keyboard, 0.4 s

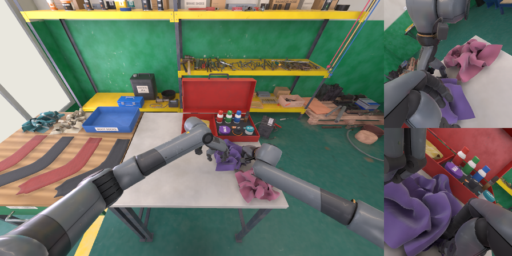R 272 626 437, 1 100 1, 0 -1 100, 0, tips 17 36 123, 24 51 125, 6 51 124, -13 42 57. L 117 566 411, 0 100 1, -100 0 -9, 40, tips 17 -19 123, 26 -75 124, 6 -75 125, -13 -40 66. Base. Head 0 42. Camera 1462, 0 67 74, 100 0 0

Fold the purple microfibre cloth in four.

R> middle 0 -1 0 L> d1 f3 q1 x22 thumb 0 -12 0 index -1 11 0 middle 0 12 0
